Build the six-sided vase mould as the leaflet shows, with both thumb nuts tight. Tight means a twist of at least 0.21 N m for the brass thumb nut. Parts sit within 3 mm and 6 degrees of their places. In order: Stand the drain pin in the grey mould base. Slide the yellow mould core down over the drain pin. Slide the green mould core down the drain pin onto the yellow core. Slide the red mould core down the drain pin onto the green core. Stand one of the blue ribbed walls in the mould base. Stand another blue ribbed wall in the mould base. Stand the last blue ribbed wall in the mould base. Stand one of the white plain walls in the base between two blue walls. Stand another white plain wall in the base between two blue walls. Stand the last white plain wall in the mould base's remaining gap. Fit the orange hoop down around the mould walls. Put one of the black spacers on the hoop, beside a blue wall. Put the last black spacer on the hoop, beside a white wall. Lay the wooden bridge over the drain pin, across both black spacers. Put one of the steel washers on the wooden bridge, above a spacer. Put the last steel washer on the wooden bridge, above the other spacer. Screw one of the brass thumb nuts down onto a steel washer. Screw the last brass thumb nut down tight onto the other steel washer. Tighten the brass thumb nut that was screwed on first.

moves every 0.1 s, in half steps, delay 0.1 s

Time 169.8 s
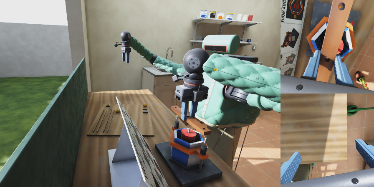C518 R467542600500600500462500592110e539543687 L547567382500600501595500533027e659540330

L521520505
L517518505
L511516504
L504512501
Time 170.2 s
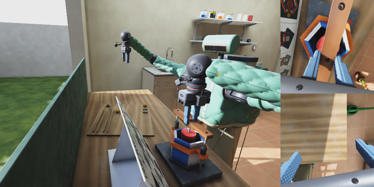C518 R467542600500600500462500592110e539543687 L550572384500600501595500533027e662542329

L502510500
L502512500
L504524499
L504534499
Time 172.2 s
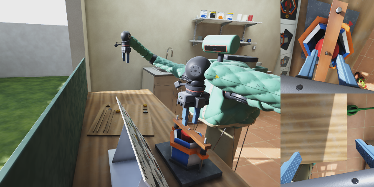C518 R467542600500600500462500592110e539543687 L549570386500600501594500534037e660541329

L477484571500480500500e436468506
L470500590500474500500e421464511
L467504598500470500500e411464514
L465510601500470500500e409468514
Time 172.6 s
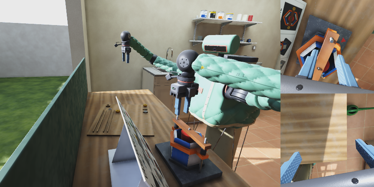C518 R467542600500600500462500592110e538543687 L543569404500600500586500551037e644533332

L467516600500470500500e402468522
L469524598500470500500e402476524
L469530596502472502500e403480528
L469534596502472502500e402482532
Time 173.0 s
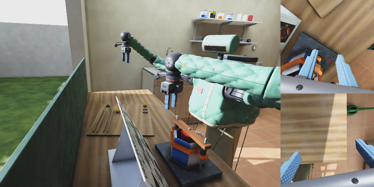C518 R467542600500600500462500592110e538543687 L535574426500600500572500569037e624527337

L468534594500470502500e398484536
L468536594500470500500e397488541
L468536594502472500500e398488547
L468536594502472502500e401492550
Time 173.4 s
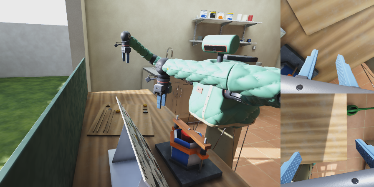C518 R466542600500600500462500592110e538543687 L528583447501600500555500583037e603522346

L468534594500472502500e398492557
L468536594500472500500e397496563
L468536594502470502500e402498568
L468536594502470502500e406500570
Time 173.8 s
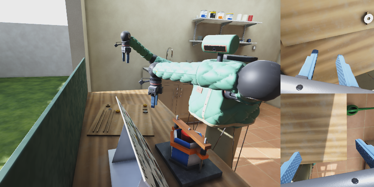C518 R466542600500600500462500592110e538543687 L519592471500600500532500595037e582520360

L470534592500472500500e408502573
L470534590500474500500e413506575
L473530583500474502500e423508573
L480522566500480502500e440508558
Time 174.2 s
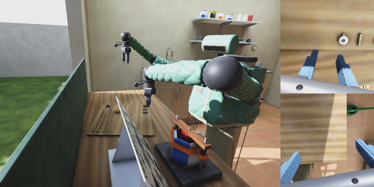C518 R466542600500600500462500592110e538543687 L513600491501600499513501599037e564519376

L487514543502488502500e460510541
L495504519502494502500
L501498504
hold
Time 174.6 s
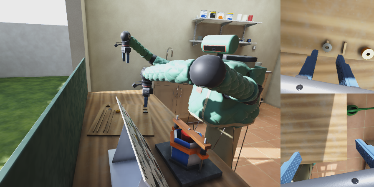C518 R467542600500600500462500592110e538543687 L511602495500600500508500600037e560519381

L502498500500500500500
L502502500
L502516498
L502532498
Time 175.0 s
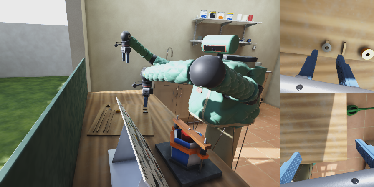C518 R467542600500600500462500592110e538543687 L511603495500600500508500600037e559520381

L504540497
L504542497
L502532500
L502518500
